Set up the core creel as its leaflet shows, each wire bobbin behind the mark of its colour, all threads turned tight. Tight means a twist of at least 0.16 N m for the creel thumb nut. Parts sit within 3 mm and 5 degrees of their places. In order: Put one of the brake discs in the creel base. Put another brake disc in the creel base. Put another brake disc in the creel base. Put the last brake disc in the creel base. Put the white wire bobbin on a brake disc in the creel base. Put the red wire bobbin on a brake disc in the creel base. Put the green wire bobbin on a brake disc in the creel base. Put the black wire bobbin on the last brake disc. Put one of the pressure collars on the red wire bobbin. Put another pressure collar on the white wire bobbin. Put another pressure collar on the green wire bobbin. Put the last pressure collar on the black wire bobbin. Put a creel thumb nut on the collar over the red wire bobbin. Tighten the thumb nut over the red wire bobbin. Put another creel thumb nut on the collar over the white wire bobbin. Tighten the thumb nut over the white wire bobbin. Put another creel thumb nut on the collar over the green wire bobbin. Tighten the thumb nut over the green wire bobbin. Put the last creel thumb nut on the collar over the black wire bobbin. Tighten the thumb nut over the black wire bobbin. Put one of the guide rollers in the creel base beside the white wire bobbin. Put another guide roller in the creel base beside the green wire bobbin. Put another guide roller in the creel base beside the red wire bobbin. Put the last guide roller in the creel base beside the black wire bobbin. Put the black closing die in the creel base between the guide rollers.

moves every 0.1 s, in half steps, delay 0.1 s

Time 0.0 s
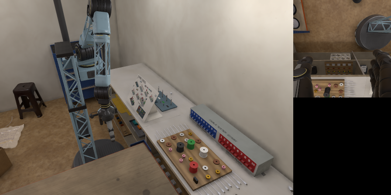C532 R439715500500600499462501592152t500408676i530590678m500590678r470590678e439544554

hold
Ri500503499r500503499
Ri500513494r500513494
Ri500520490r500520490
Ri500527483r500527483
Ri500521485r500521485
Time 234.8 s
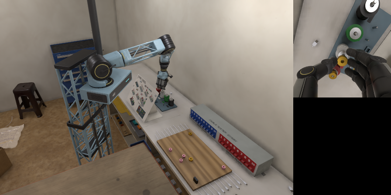C532 R541753704500600501435501424024t500476676i530519677m500524678r470519677e535617610

R493508499t500508498r500498500
R497512500500498500500m500489497
R500514500
R499516499
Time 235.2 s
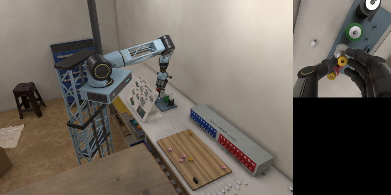C532 R540756704500600501436500423024t500477676i530517677m500524679r470517677e534618611

R499514499
R499514499i500499499m500487496r500499499
R500512500
R500510500500506500500
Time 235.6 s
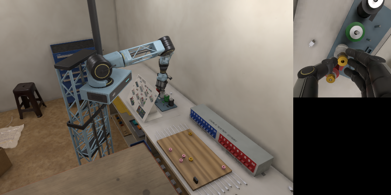C532 R540759704500600501436501423024t500477676i530516676m500524679r470516676e534620611

R501504499500534500500e498500506
R501500499500566500500
R500500497499584501500e470458543
R499502499497592500500e446434567
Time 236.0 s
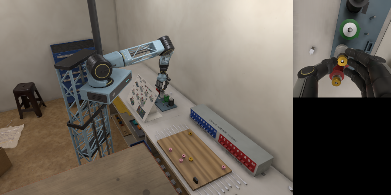C532 R540760704499600501411500454024t500476676i530516676m500523678r470516676e531617615

R500500500499594499500e447442563
R501500499499594499500t500509497m500489497
R503500497499594501500
R501500499499596501500
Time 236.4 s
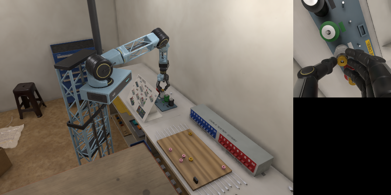C532 R540760704500600501402500521024t500476676i530516676m500523679r470516676e523608625

R500500497499598499500
R500500497499600499500
R500502497499602501500
R500500497499602501500
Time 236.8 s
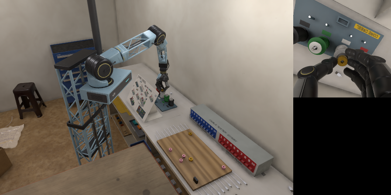C532 R540760704500600501441499581024t500476676i530516676m500523679r470516676e517604631

R500500497499602499500
R500502497499602499500
R500502497497604500500
R500500497499606501500
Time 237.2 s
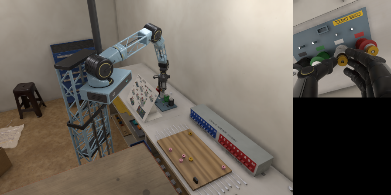C532 R540760704500600501512499599024t500476676i530516676m500523679r470516676e510601637

R500500497500606500500
R500502497499606499500
R500502497497608500500
R500502497497610500500
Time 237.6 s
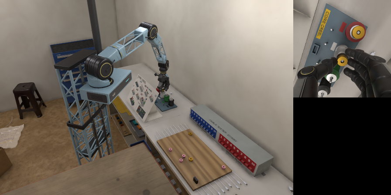C532 R540760704500600501579500562024t500476676i530516676m500523679r470516676e502600643

R500502497497612500500
R500502497499612499500
R501502499500612500500
R501502499500610500500
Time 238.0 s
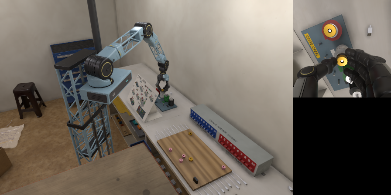C532 R540760704500600501599500485024t500475676i530516676m500522678r470516676e493600650

R500502497497608500500
R501502499497606500500
R501502499499606499500
R501502499500606500500
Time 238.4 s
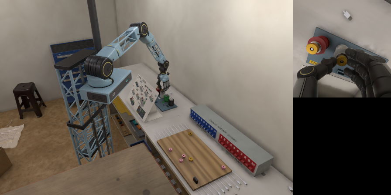C532 R539760704500600501559501419024t500475676i530516676m500522678r470516676e484601655

R501502499500604500500
R503502497499602499500
R503502497497600500500
R504502498497592500500
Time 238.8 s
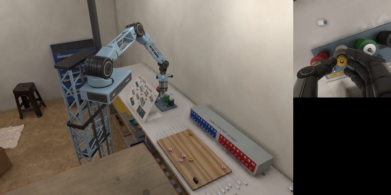C532 R539760704500600501488501401024t500475676i530516676m500522678r470516676e476605660

R504502498500576500500
R503502497500546500500t500506498m500494498
R504504496500498500500t500501500m500498500
R502504494499452499500t500499500m500499500
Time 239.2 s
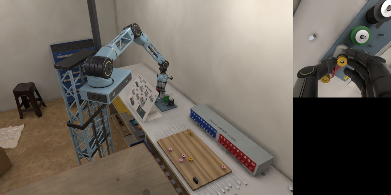C532 R539760704500600501457501410025t500475676i530516676m500523679r470516676e473606662

R501504496500420500500t500498500i500501500m500500499r500501500
R498502496500404500500i500502500m500500499r500502500
R498500496500400500500t500499500i500502500m500501500e532486482
R497498497500398500500t500497499i500505500m500504500r500505500
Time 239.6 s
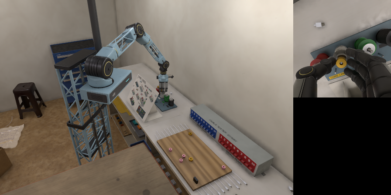C532 R540760704500600500519500402029t500472677i530517676m500524678r470517676e479604658

R499498499501396501500t500495499i500509501m500506500r500509501
R500500497501394501500t500495499i500509501r500510501
R501500499501394501500t500498500i500507502
R499498499501394501500t500501500i500504501m500501500r500504501
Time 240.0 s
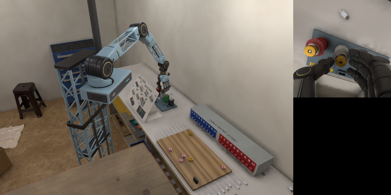C532 R540761703500600500582500443039t500467676i530526677m500529678r470527677e488601653

R500498500501392501500r500502501
R501498499503390500500
R501500499503390500500i500501500
R500498500501388501500
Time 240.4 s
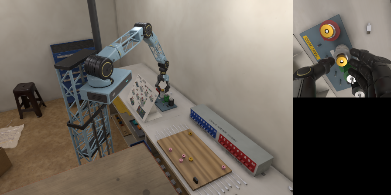C532 R540760703500600501598500519037t500469676i530528678m500529678r470529678e497600647

R500500500500388500500
R500500500500392500500
R500500500501394501500
R500498500501394501500
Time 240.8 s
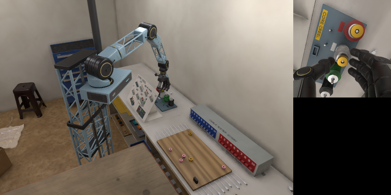C532 R540760704500600500555500584037t500469676i530529678m500529678r470529678e505601641

R503498500501394501500
R499498501500394500500
R499500501501396499500
R499500501501398501500
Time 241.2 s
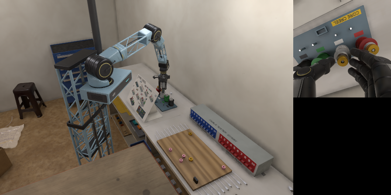C532 R540760704500600500480500598037t500469676i530529678m500529678r470529678e513603635

R500500500501398501500
R501500499501398501500
R497500500503400500500
R499498501501402499500
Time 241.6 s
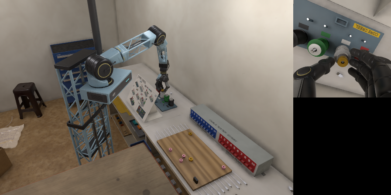C532 R540760704500600501419499559037t500469676i530529678m500529678r470529678e520606628

R497500500500404500500
R500500500500406500500
R499500501501406501500t500502500i500498500m500498500r500498500
R497498500503408500500t500505500i500496500m500495500r500495500
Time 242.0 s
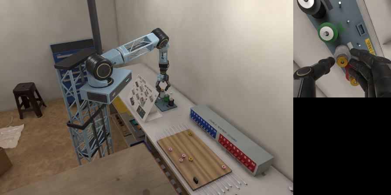C532 R540760704500600500400500493037t500469676i530529678m500529678r470528678e525610623

R497500500503410500500i500496500m500495500e525524472
R499498499501412499500t500504500i500496500m500495500r500495500
R500500497500414500500t500504500i500496500m500495500r500495500
R497498500500434500500t500504500i500496500m500495500
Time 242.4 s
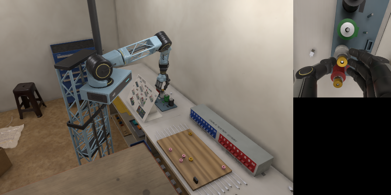C532 R540760704500600500425500434027t500474676i530524678m500524679r470522678e529615618

R500500500501468501500t500501500i500501500m500499499r500501500
R500500500t500504499i500500499m500497499r500500499
Rt500507497i500498499m500495498r500498499
Rt500505499i500499500m500496499r500498500
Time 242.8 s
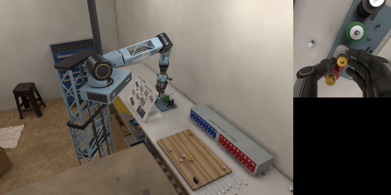C532 R540760704499600501435500424026t500475676i530522677m500524679r470521677e530616617

R499500499500518500500t500503499
R499500499499550499500m500495499
R499500499499576499500t500504499i500499500e478476528
R500500497500590500500t500505499e471468536
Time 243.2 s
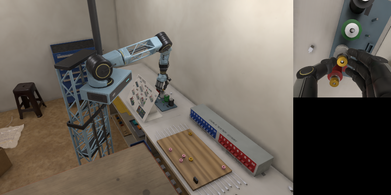C532 R540760704500600500415500448025t500475676i530522677m500523678r470520678e528613620

R500500497500594500500t500506498r500499499
R501498499499594501500t500507497i500498499m500495498r500498499
R500500497499594501500t500508497
R500500497497596500500t500509497i500498499m500494498r500498499
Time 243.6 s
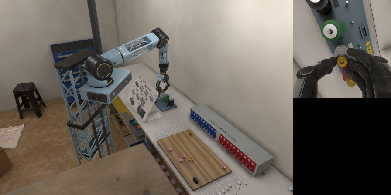C532 R540761704500600501402499522025t500476675i530520677m500524678r470518677e522608625

R499498499497596500500t500508498m500493498
R499498499499598499500r500499500
R497500497500600500500i500499500
R499500499500602500500m500492498r500499500
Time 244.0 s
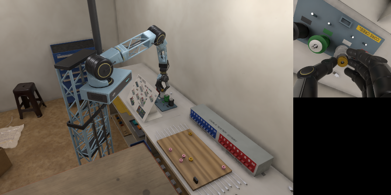C532 R540761704500600501434499575024t500476675i530519676m500524678r470517677e516604631

R499498499497604500500i500499500
R499500499497606500500
R499500499499606501500
R499500499500606500500
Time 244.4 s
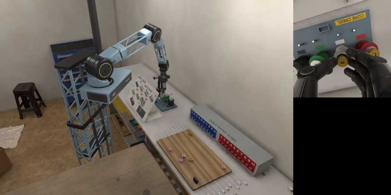C532 R540761704499600501505499600024t500476675i530518676m500524678r470517676e509602638

R499500499499606499500
R500500500499606499500
R500500500497608500500
R500500500499610501500
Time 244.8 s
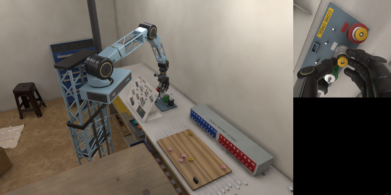C532 R540761704500600501574500567024t500476675i530518676m500524678r470517676e501600644

R500500500499610499500
R501500499499610499500
R501500499499608499500
R501500499500606500500
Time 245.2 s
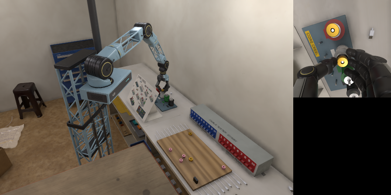C532 R539761704500600501600500494024t500476676i530518676m500524678r470517676e492600650

R501500499500606500500
R501500499497606500500
R501500499497604500500t500509497m500492498
R503500497499602499500
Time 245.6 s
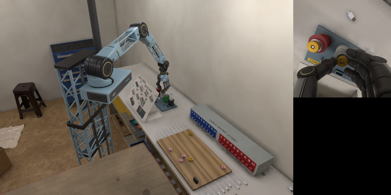C532 R539761704499600500567501426024t500476676i530518676m500524678r470517676e484602656

R503500497499602499500
R503502497499602499500
R503502497499600499500
R503500497500598500500
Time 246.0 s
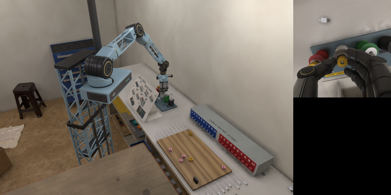C532 R539761704500600501499501400024t500476676i530518676m500523678r470517676e476605660

R501500496500586500500
R502502494499570499500t500508497i500499500r500499500e471516514
R502500494499526499500t500503499m500496499
R501500496500478500500t500499500i500501500m500501500r500501500
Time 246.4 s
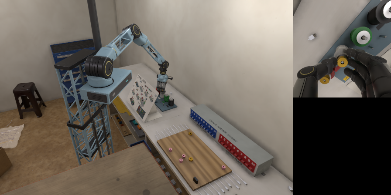C532 R539761705500600501454501411025t500476676i530518676m500524679r470516676e471608663

R501502496500436500500
R501502496500412500500t500499500i500502500m500501500r500502500
R497500497500402500500i500502500m500501500r500502500e532484482
R496500496500398500500t500499500i500503500m500502500r500503500
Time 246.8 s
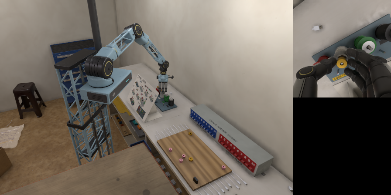C532 R540761704500600501508501400029t500473676i530519676m500525679r470518676e477605660

R497500497500396500500t500495500i500506501m500505500r500507501
R499498499501398501500t500495499i500507501r500509501
R499498499501398501500t500495499i500506501m500502499
R501500499501396501500t500499500i500504501r500505501
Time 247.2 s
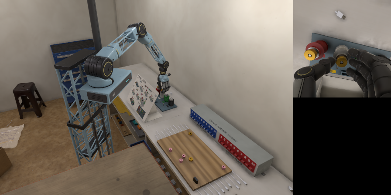C532 R540761704500600501574500432038t500468675i530526677m500529678r470526677e485602655

R500500500500394500500i500503501
R500498500500394500500
R497498500501394501500r500501500
R501498499501392501500
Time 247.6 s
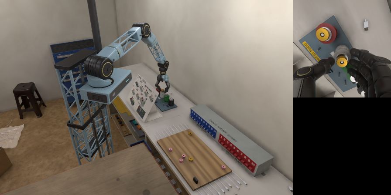C532 R540761704500600500600500504037t500469676i530529678m500529678r470528678e493601650

R501500499501390501500
R500500500501390501500
R499500499501390501500
R501498499501390501500
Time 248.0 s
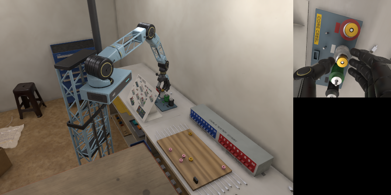C532 R540761704500600500566500575037t500469676i530529678m500529678r470529678e502601643

R500498500500390500500
R501498501501392499500
R499500501503394500500e534510474
R500500500501394501500
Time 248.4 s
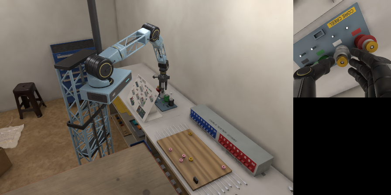C532 R540761704500600501493499600037t500469676i530529678m500529678r470529678e510602637

R500500500501396501500
R500500500500398500500
R497500500500398500500
R497498500501400501500
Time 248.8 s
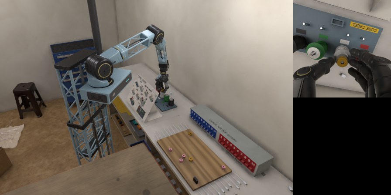C532 R540761704500600500426500567037t500469676i530529678m500529678r470529678e517605631

R500498500503402500500
R500500500503404500500
R497500500500406500500
R500500500500406500500t500503500i500496500m500497500r500497500
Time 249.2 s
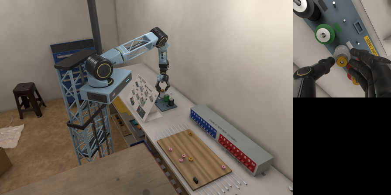C532 R540761704500600500400500503037t500469676i530529678m500529678r470529678e523609625

R500500500503406500500t500505500i500495500m500494500r500495500
R499500499503408500500t500505500i500495500m500496500e528524469
R497498500501412499500t500505500i500495500m500496500r500495500
R497498500500422500500t500505500i500495500m500496500r500495500
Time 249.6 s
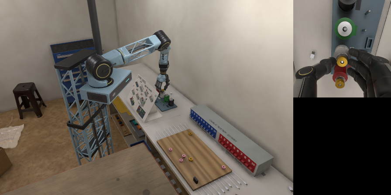C532 R540761704500600500420500440028t500474676i530523678m500525678r470524678e528613619

R499500499500450500500t500501500m500496500
Rt500503499i500499500m500499500r500500499
R500500500t500506498i500499499m500497499r500500499
hold
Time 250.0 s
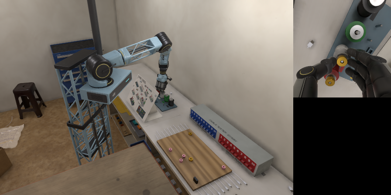C532 R540761704500600500435500424026t500475676i530520678m500524678r470521677e529615618

R500500500500506500500t500504499i500501500m500498499
R499500499500534500500t500504499i500499500m500496499
R499500499500564500500
R500500497499584501500i500499500r500499500e471470533
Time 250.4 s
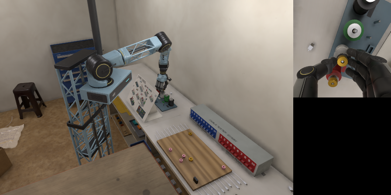C532 R540761705500600500419500441026t500475676i530519677m500524678r470521677e528613620

R500500497499594501500t500506498
R500500497499598499500t500507498i500499500m500496499r500498500
R500500497499598499500t500508498m500495499
R500500497499598501500t500509497i500498499m500494498r500498500
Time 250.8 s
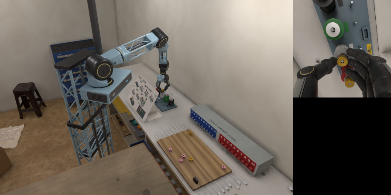C532 R540761705500600501400500506025t500476676i530518677m500524678r470519677e521608627

R498500496499598501500
R498500496499600501500
R497500497497602500500i500498500m500492498r500498500
R497500497499602499500
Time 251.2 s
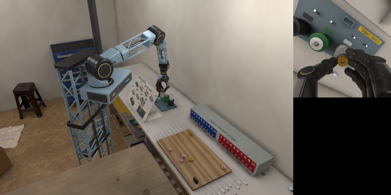C532 R541761704500600500429499571024t500477675i530517677m500524678r470518677e516605632

R496500499499602499500
R496500499500604500500
R496500499499608501500
R497500500499610501500
